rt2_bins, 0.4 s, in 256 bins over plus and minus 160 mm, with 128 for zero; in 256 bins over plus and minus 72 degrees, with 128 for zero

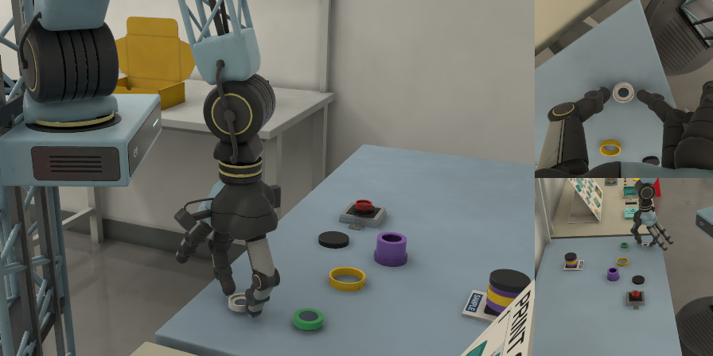R 360 -259 30, -1 2 -100, -57 82 2, 45, tips 0 -35 176, 30 124 157, 0 33 178, -30 121 160. Camera 402 -1129 507, 0 94 -33, 100 1 1

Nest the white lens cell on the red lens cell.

0 129 129 125 128 128 128 204 128 133 128 128 128 128 128 123 128 128 127 129
